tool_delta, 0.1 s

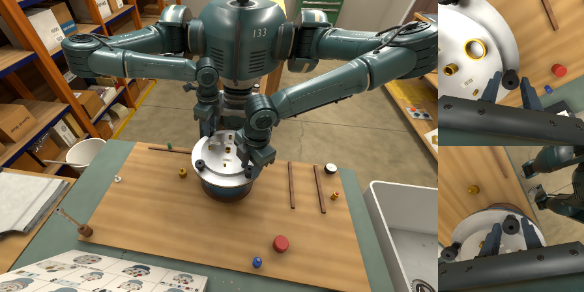R -37 482 523, 0 100 0, 42 0 91, 37. L 85 484 350, 0 100 0, 54 0 -84, 36. Base. Camera 676, -1 74 68, 100 1 0

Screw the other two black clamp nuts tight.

R500500500500500492488 L500500500500500446500
